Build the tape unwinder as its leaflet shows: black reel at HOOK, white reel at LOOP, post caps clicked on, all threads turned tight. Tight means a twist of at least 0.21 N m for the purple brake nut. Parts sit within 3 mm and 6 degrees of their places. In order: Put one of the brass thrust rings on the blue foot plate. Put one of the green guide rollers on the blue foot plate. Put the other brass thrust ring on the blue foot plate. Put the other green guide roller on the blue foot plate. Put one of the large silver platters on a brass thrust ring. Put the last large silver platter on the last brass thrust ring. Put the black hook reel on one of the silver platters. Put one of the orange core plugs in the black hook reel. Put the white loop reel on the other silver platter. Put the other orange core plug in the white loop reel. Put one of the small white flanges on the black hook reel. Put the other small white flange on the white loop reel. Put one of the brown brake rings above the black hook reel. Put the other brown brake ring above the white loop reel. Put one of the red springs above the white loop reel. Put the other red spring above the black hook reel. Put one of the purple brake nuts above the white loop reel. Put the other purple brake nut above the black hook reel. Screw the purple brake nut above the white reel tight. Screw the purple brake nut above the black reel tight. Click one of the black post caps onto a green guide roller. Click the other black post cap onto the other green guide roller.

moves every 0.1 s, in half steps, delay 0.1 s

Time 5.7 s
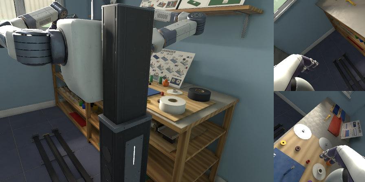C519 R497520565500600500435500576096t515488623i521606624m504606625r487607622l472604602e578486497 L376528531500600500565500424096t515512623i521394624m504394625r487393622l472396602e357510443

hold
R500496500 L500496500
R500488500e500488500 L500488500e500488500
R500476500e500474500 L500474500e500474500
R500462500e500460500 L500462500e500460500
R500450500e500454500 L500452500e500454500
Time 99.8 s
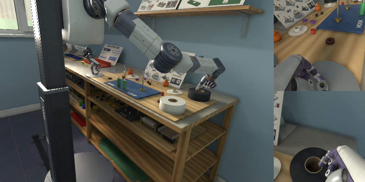C519 R602577503466586539576500565036t515512624i515581625m506544574r490540566l479540559e532524426 L410594626497590456400500507008t516470623i517437624m506456570r490460562l479461556e355532581

L503472499m500500497r500500497l500500498
L514450489t502483495m500500497r500500497l500500498
L533434476
L557434455i503517494m500500497r499499498l500499499
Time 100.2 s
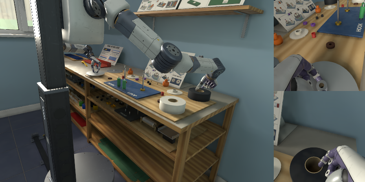C519 R602577503466586539576500565036t515512624i515581625m506544574r490540566l479540559e532524426 L412588625497590457400500507008t514469623i515437624m506456566r491460559l479461553e353531581

L574440444
R500502500 L583446435
L585444436m500499499r500499499l500499499
L582442437
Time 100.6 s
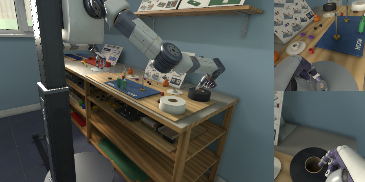C519 R602577503466586539576500565036t515512624i515581625m506544574r490540566l479540559e532524426 L426577613496590457400500508008t514469623i516437624m506456564r490459557l479460552e351531579

L581438439
L580438438t504483494r500499499l500499499
L580438438
L581440439
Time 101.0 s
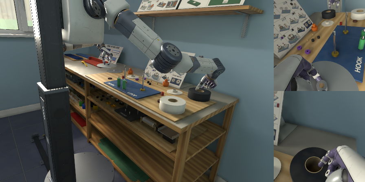C519 R602578503466586539576500565036t515512624i515581625m506544574r490540566l479540559e531524426 L442565601496590457400500508008t515469623i516437624m506455563r490458556l478459551e354533579

L584442438
L586450434
L590460431
L591474428
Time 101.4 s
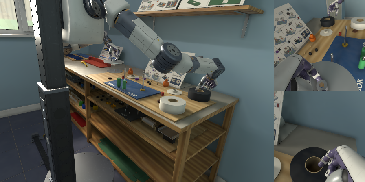C519 R602578503466586539576501565036t515512624i515581625m506544574r490540566l479540559e531524426 L459554589496590457400500508008t515469623i516437624m506455563r490458556l478458551e363536583

L590486430e583530496
L582500437
L570508448
L548516464
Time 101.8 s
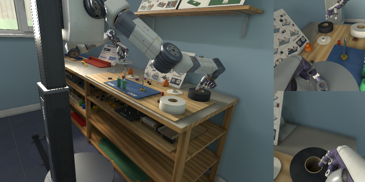C519 R602578503466586539576501565036t515512624i515581625m506544574r490540566l479540559e531524426 L476553575496590456400500508008t515469623i516437624m506455563r490458556l478458551e379541583

L526516480
L508512493
hold
hold
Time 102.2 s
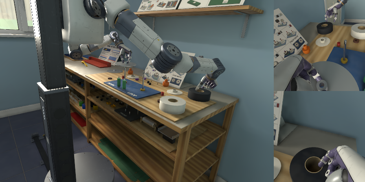C519 R602578503466586539576500565036t515512624i515581625m506544574r490540566l479540559e531524426 L481555572497590456400500507008t515469623i516437624m506455563r490458556l478458551e384543581

hold
L498502499498500499500
L496506498496500498500
L496510498496500498500
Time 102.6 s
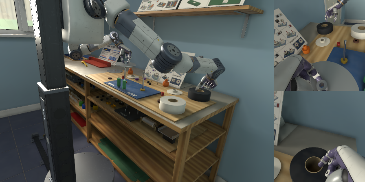C519 R602578503466586539576500565036t515512624i515581625m506544574r490540566l479540559e531524426 L481556571497590456400500507008t515469623i516437624m506455563r490458556l478458551e384543581

L497512501
L500514500
L500516500
hold
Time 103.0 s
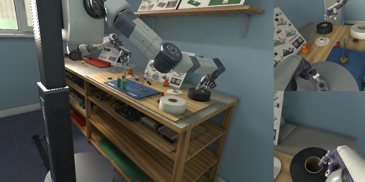C519 R602578503466586539576500565036t515512624i515581625m506544574r490540566l479540559e531524426 L480559571498589455400501507008t515469623i516437624m506455563r490458556l478458551e383544580

L500504500
hold
hold
L500514500
